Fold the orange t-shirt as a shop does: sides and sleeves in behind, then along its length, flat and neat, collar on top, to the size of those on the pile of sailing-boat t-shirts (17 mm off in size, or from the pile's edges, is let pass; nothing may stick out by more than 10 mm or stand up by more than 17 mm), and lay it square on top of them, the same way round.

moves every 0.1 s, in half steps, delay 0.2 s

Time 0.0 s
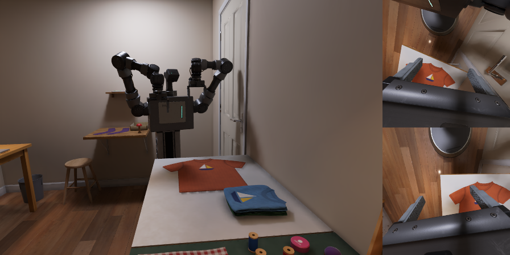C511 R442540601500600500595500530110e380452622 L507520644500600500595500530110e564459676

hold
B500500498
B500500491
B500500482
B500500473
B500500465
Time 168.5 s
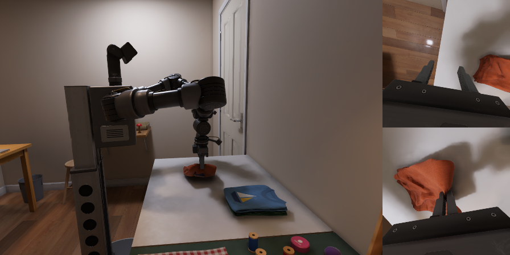C511 R509598505499599513510513401005e515504441 L514577594500600500506500400058e469489631

R500460498502500500500e491468489
R498464498
R500466498502500500500
R500474498
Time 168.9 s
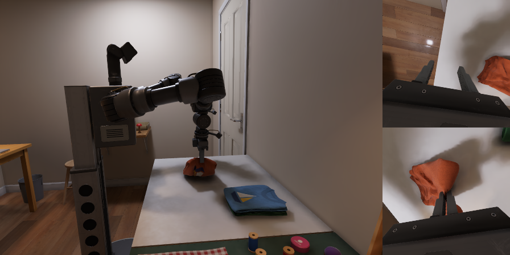C511 R508590504499599514510514401005e514498439 L514577594500600500506500400058e469489631

R500482500
hold
R500496500
hold
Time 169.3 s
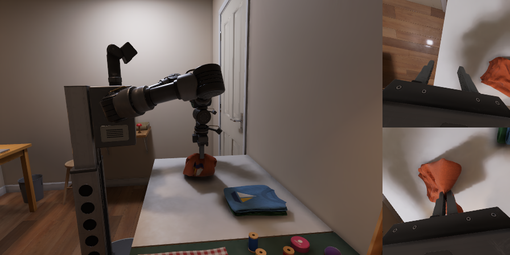C511 R508586504499599514510514402005e513495437 L514577594500600500506500400058e469489631

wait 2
R500496500
R500490500500498500500
R500484500
R498480500
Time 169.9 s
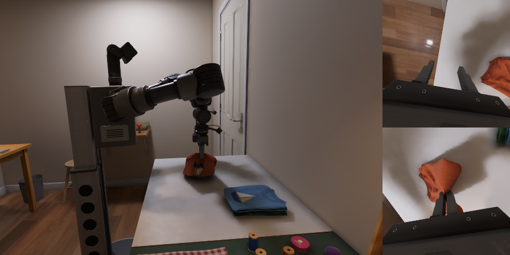C511 R509586504499599514510514402005e513494437 L515577594500600500506500400058e469489631

R498474500
R500470500500498500500
R502466498
R500466498498498500500
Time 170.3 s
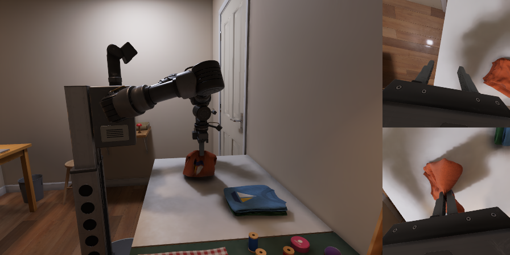C511 R509581504499599514511514402005e512491436 L515577594500600500506500400058e469489631

R500462498
R500458498498498500500
R502456496
R503456494498498500500e487466494
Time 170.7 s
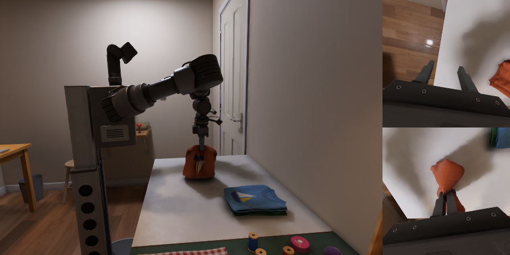C511 R509574503499599513512513402005e510486436 L515577594500600500506500400058e469489631

R503460494498498500500e486468496
R503462494498496500500e486470496
R503466494
R503468494498498500500
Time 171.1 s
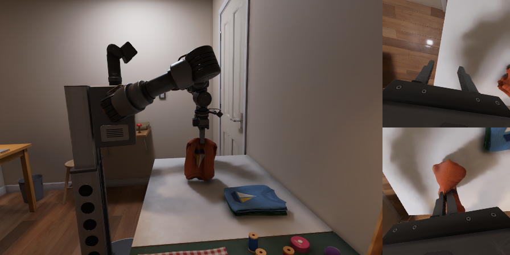C511 R509565502499599512513512402005e507479435 L514577594500600500506500400058e469489631

R503472492
R505474493498496500500
R507480493498492498500
R507484491499488496500
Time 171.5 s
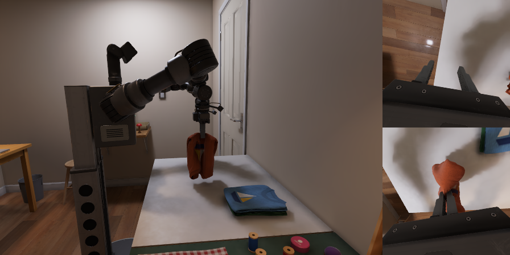C511 R510558501499599511515511402005e505476433 L514577594500600500506500400058e469489631

R512486487499484494500
R518486484499480492500
R522486483499480492500
R527486479499478490500e484482486
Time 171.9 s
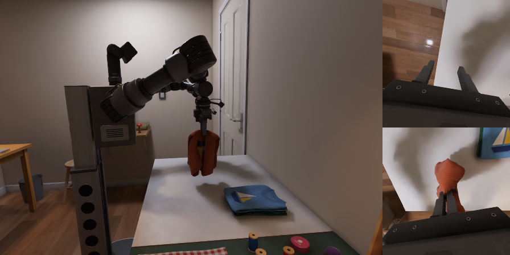C511 R512555499501600510525509404005e503474432 L514577594500600500506500400058e469489631

R531486478499478490500e478474483
R534488474499480492500e480480479
R538488473501480492500
R542490471499478490500
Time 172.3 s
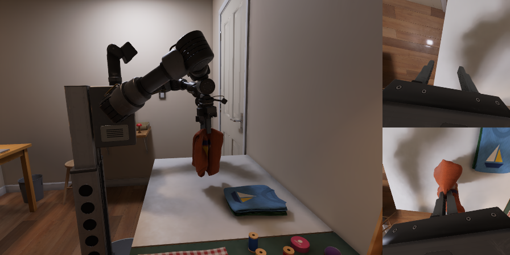C511 R518552494507599510540506408005e499470428 L515577594500600500506500400058e469489631

R542490469499478490500
R542490469499480492500
R542492469499480492500
R544494469499478490500
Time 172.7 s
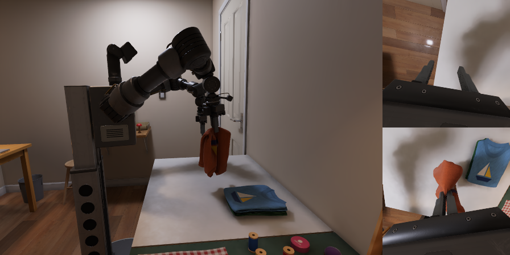C511 R527550488511599511553504416005e498471423 L515577594500600500506500400058e469489631

R544494471499478490500
R544494471499480490500
R542496471499480492500
R540496473499480492500
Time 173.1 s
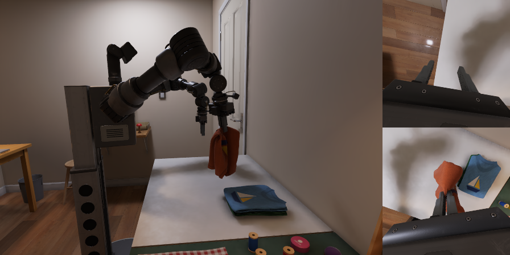C511 R536549482515598513566499425005e496472419 L514577594500600500506500400058e469489631

R538498473495478491500
R536500472491478489500e496496498
R536500472491478489500
R534498474491480491500
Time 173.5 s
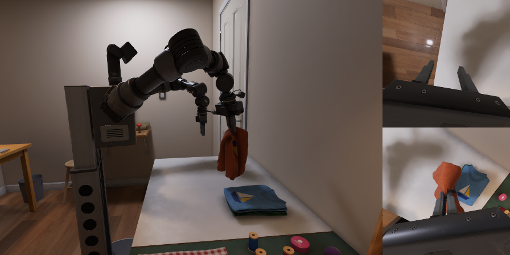C511 R544549476519597513576494436005e496473417 L515577594500600500506500400058e469489631

R534498472489480491500
R536500472489478491500
R538500473489478491500
R536500472491478491500
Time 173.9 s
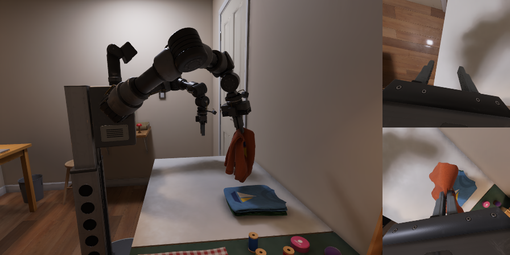C511 R551549470524597509584484449005e496473417 L514577594500600500506500400058e469489631

R536500472491478491500
R538500473491478489500
R538502473489480489500
R538502473489480491500
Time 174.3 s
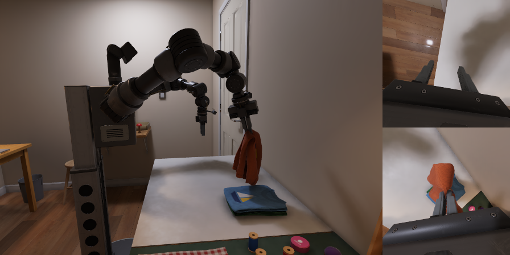C511 R559549464529596507590476464005e496474416 L514577594500600500506500400058e469489631

R536502472489478491500
R536502474489478491500e505516493
R536502474491480491500
R536502474491482491500e505518493
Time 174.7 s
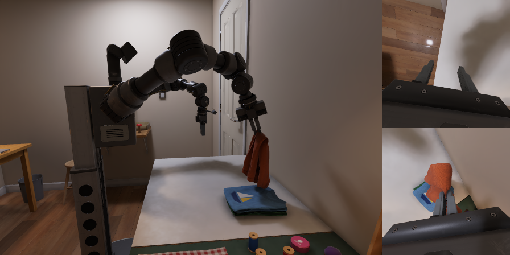C511 R567550459534594505592467480005e497476416 L515577594500600500506500400058e469489631

R531504476491482491500e505522491
R527504479493484493500
R525502481495486493500
R522502483495486493500
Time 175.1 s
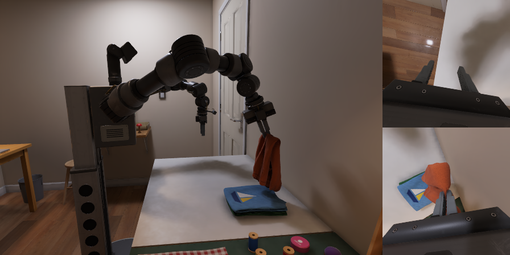C511 R574550454539592504592461495005e498480414 L515577594500600500506500400058e469489631

R518502486495488495500
R515502490495492495500e504512497
R513500494497494496500e505516495
R509502493496494498500e503514494
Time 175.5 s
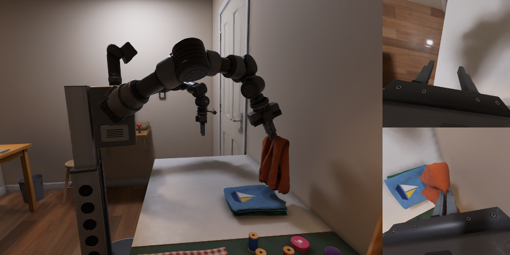C511 R578551450542591504591458504005e498481414 L514577594500600500506500400058e469489631

hold
hold
hold
hold
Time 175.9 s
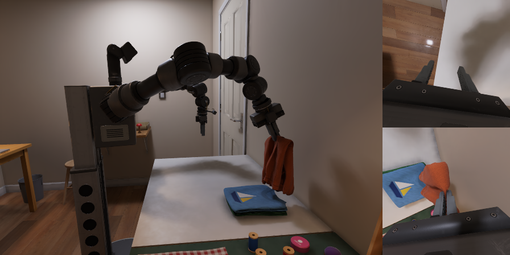C511 R580551449543590504590457508005e499483413 L515577594500600500506500400058e469489631

hold
hold
hold
R500498502
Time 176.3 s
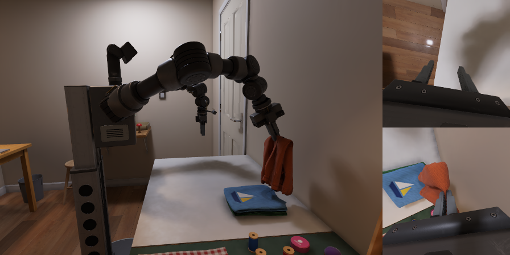C511 R580551449543590504590457508005e499483413 L515577594500600500506500400058e469489631

hold
hold
R500500500
hold
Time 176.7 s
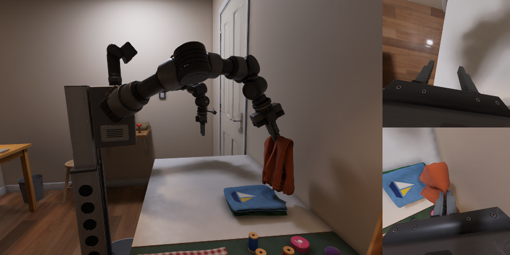C511 R580551449543590504590457508005e499483413 L515577594500600500506500400058e469489631

hold
hold
hold
L501496496498496500500
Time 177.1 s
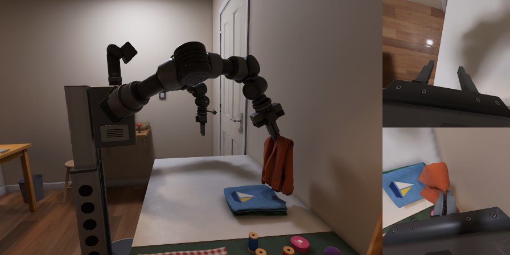C511 R580551449543590504590457508005e499483413 L515577594500600500506500400058e469489631

L501494490498494500500
L502490484496490499500
L501488480494488501500
L501486476492484501500e498492498
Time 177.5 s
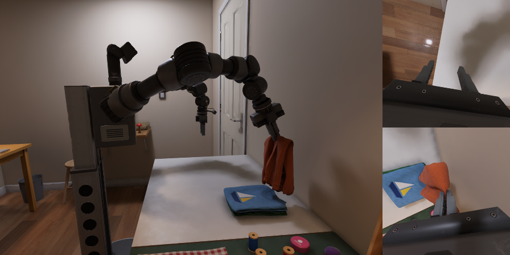C511 R580551449543590504590457508005e499483413 L515576593500600499509499400058e469489630

L504484472492482501500e497482494
L504482466490478501500e497478490
L507478459488476500500
L508478455488474500500
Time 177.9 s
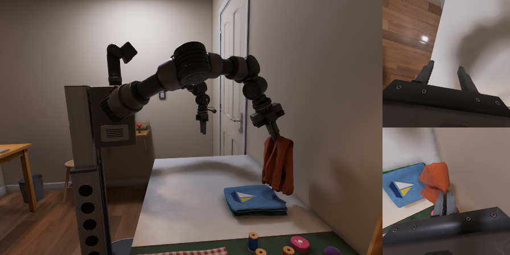C511 R580551449543590504590457508005e499483413 L515573588500600493521494403058e469486629

L510478455486472500500
L510480455486472500500
L510478453486472500500
L510480451488474500500
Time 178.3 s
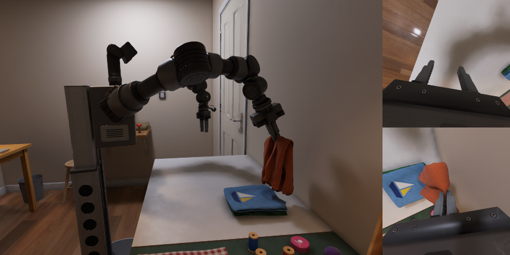C511 R580551449543590504590457508005e499483413 L517569578502599484540485409058e469486628

L510480451488472500500
L512482451486472500500
L512482451486472500500
L514484449486472500500
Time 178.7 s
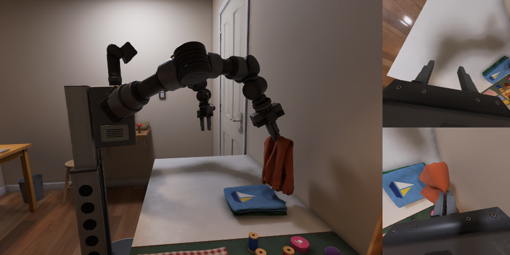C511 R580551449543590504590457508005e499483413 L519564568505597476557477421058e471488627

L512484449488474500500
L512486449486474500500
L513486447486474502500
L513486447483476506500
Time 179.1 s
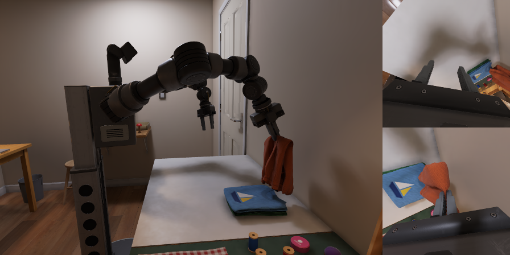C511 R580551449543590504590457508005e499483413 L522561558510594469571471436058e473490624

L515488445483478508500
L515488445481478510500
L517486444481478510500
L517488444481478510500
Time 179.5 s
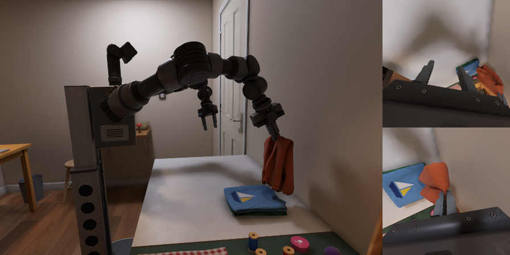C511 R580551449543590504590457508005e499483413 L525559547512591460582468453058e476494620

L517488442481478510500
L520488440481478510500
L522488440481478510500
L519490442481478508500
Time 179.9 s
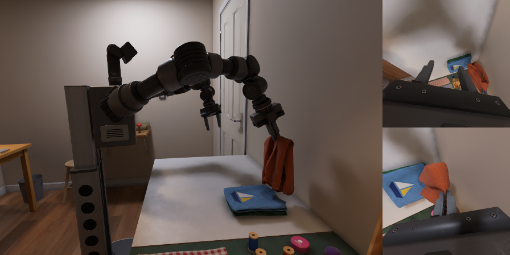C511 R580551449543590504590457508005e499483413 L529556535513585450591469471058e479499615

L519492446483480508500
L518492450485482508500
L518492456485484506500
L515494462487486504500
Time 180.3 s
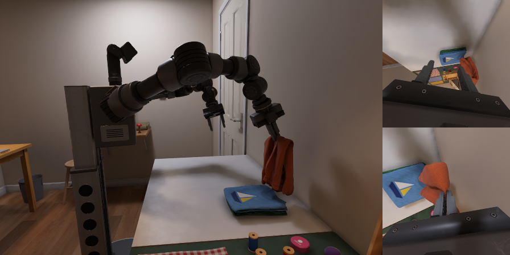C511 R580551449543590504590457508005e499483413 L533554523516580441596473489058e481503609

L512496469489488505500
L509496475494490503500
L506498483496494501500
L503500490496496501500
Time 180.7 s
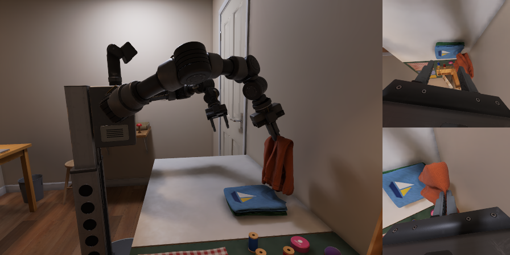C511 R580551449543590504590457508005e499483413 L536553515518575437597476501058e483506605

hold
L500500502500500500500
hold
L498498500
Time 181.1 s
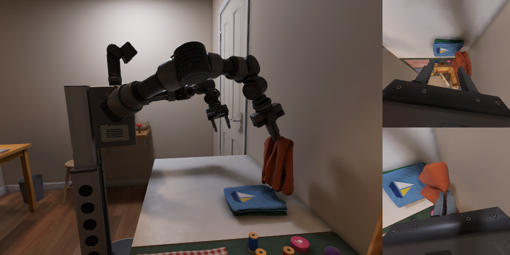C511 R580551449543590504590457508005e499483413 L537553513519574436597477504058e483507605

hold
hold
hold
hold
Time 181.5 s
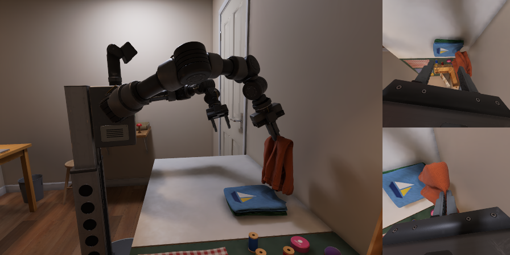C511 R580551449543590504590457508005e499483413 L537553513519574436597477503058e483507605

hold
hold
hold
hold
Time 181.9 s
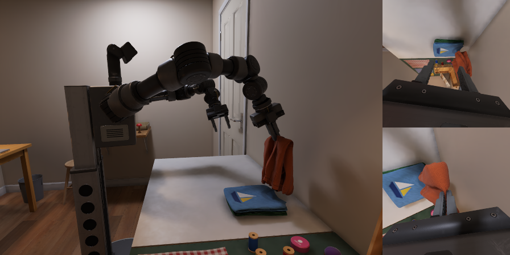C511 R580551449543590504590457508005e499483413 L537553513519574436597477503058e483507605

hold
hold
hold
hold
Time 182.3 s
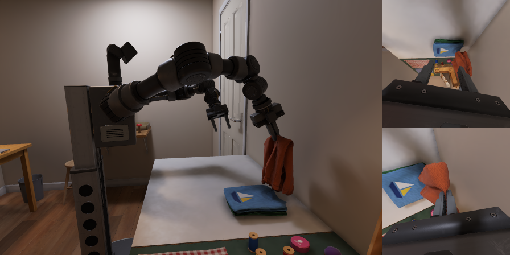C511 R580551449543590504590457508005e499483413 L537553513519574436597477503058e483507605

hold
hold
hold
hold
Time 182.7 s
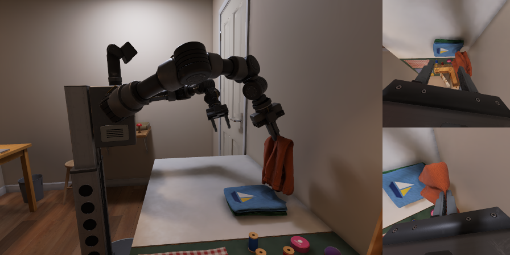C511 R580551449543590504590457508005e499483413 L537553513519574436597477503058e483507605

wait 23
R494498503 L499500504
R487498506500500502500 L497502508
R479496509499500504500 L494502513502500500500
R474496511499500506500 L494502517
R468496514499500506500 L493502521504500501500
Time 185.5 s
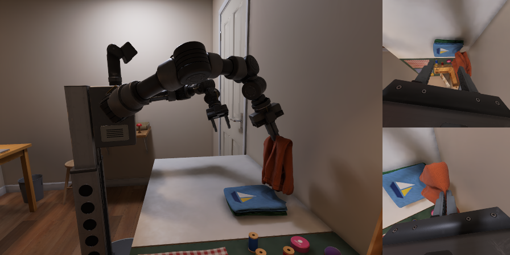C511 R578551450542590504590457508005e498483413 L536553514519574436597477503058e483507606

R464496516499500506500 L493504525504500502500
R459496519499500508500 L490504529504500502500
R455496523501500508500 L490504531504500502500
R448496526499500510500 L490506535506500503500
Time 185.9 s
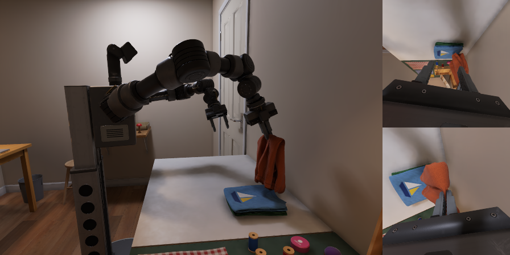C511 R572551453539592503592461508005e497481413 L535554519519576438598478503058e482507609

R444496527498500512500 L487506537506500503500
R440496531498498512500 L485508538506502501500
R437498532498500512500e493476509 L487508539506500501500e491490527
R437498532498500512500e490468513 L487508537506500503500
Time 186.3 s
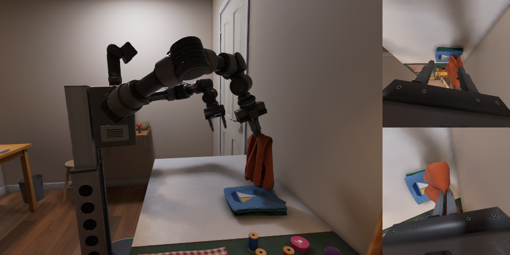C511 R561550458532595503594468508005e497479413 L533555526517579441598480502058e480506615

R437498532500500512500e492472515 L487508537506500503500
R439500535500500514500 L487510537506500503500
R439500535498500514500 L487510537506500503500
R439500535498500514500e496474520 L487510537506502503500
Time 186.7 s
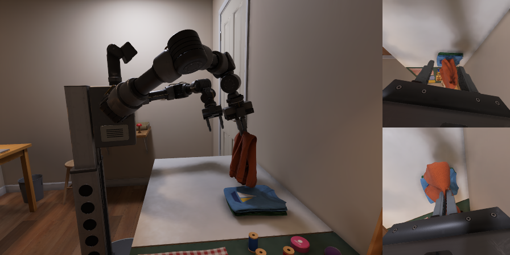C511 R548550465525597503597475508005e495474416 L530557534516581444598481501058e478505620

R439500535498500512500e493470521 L487510537506502503500
R441498537500500512500e497476522 L485510536506500503500
R441500537500498512500 L485510536506500501500
R443502537498498512500 L486512534506500503500
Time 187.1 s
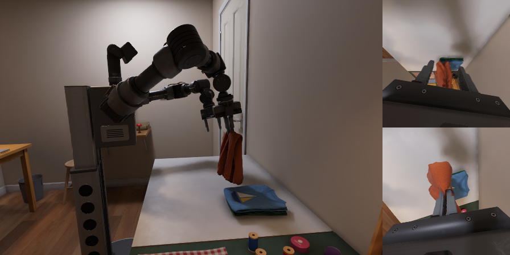C511 R536550472516599501598484508005e495469420 L528559541514584447598483499058e476505624

R443504537498500512500 L486512534505500505500
R443504539498500512500 L486512534507500505500
R443506539500500512500 L485512536508502503500
R443506539500500512500 L486514534508502503500
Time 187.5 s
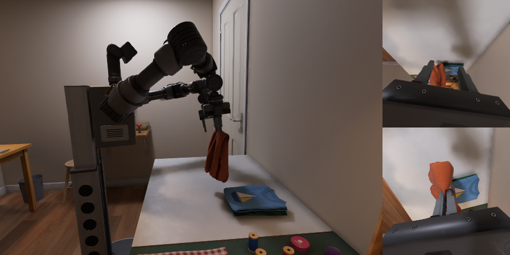C511 R524550480508600501599492508005e496467425 L525562549513586450599485499058e474505629

R443508539500500512500 L486516534507500505500
R442510541498500512500 L486516534505500505500
R442510541498500512500e509494537 L485514536506500503500
R444510543498500514500e509494537 L483516536506500503500
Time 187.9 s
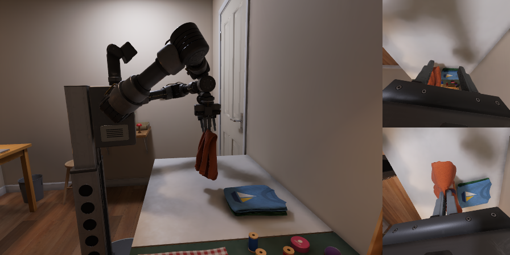C511 R512552488500600501600500508005e498466431 L522565556510589455599488497058e472505632

R446510542500500512500 L484516534507500505500
R447512540500500512500 L486518532507502505500
R451512538498500512500 L486516530507502505500
R455512537499500510500 L486516530505500505500
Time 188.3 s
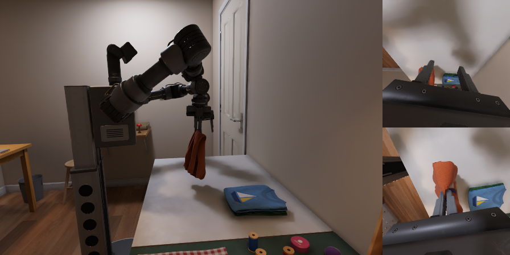C511 R501554497492600500599508508005e500466439 L519568563508591459599490497058e470505635

R460512533499500508500e518518531 L486516530506500503500
R464510532501500508500e515518526 L487514527506500503500e493492511
R468508526501500508500 L487512521e491484509
R473506521501498506500 L492510517504500502500e493484505
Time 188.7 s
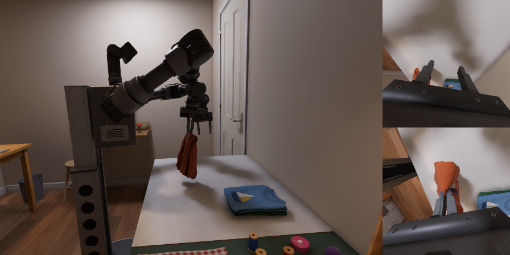C511 R492557505485599499599515508005e504469446 L516571570505593463600493496058e468505638

R478506517499500506500 L492508515504500502500e496488503
R482506516499500504500 L494506513
R486504512 L495506509502500500500
R493502505500500502500 L497504506
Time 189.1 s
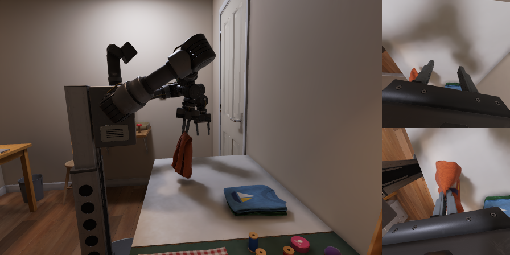C511 R486558509481598499598519508005e505470451 L514573573503594465600495496058e467503639

R498500502
hold
hold
hold
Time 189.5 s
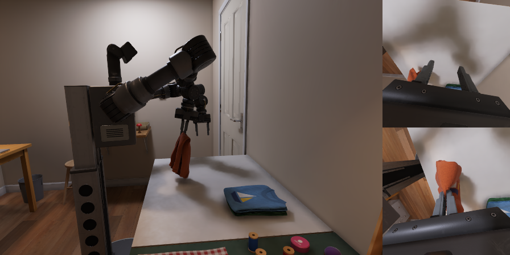C511 R485559510480598499598520508005e505470451 L514574574503594466600495496058e467503640

hold
hold
hold
hold
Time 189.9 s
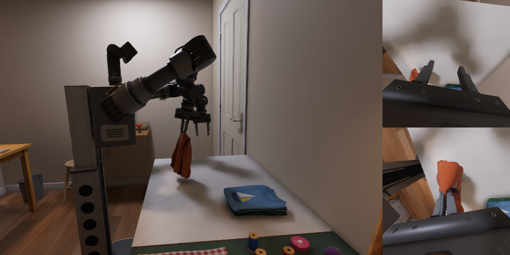C511 R485559510480598499598520508005e505470451 L514574574503594466600495496058e467503640

hold
hold
hold
hold
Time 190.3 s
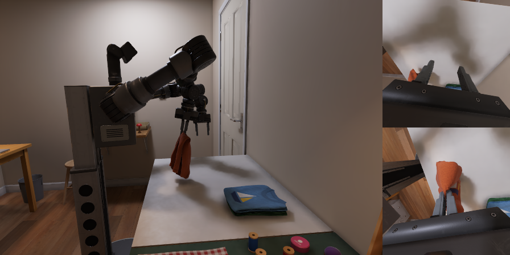C511 R485559510480598499598520508005e505470451 L514574574503594466600495496058e467503640

hold
hold
hold
hold
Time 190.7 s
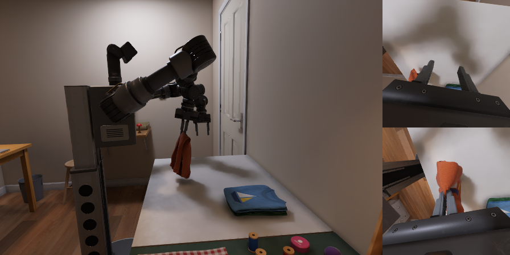C511 R485559510480598499598520508005e505470451 L514574574503594466600495496058e467503640

hold
hold
hold
hold
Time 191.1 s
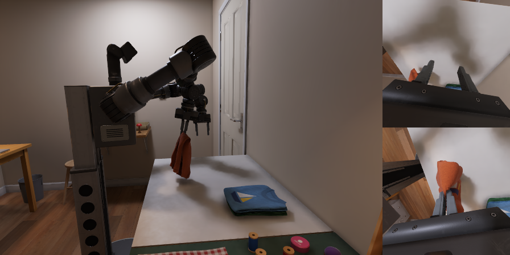C511 R485559510480598499598520508005e505470451 L514574574503594466600495496058e467503640

hold
hold
hold
hold
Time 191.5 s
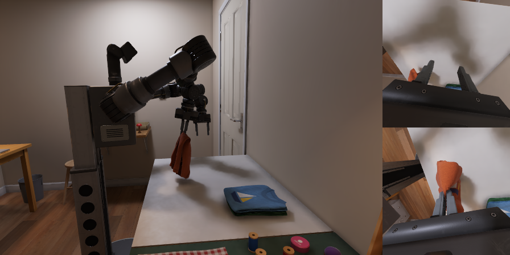C511 R485559510480598499598520508005e505470451 L514574574503594466600495496058e467503640

hold
hold
hold
hold
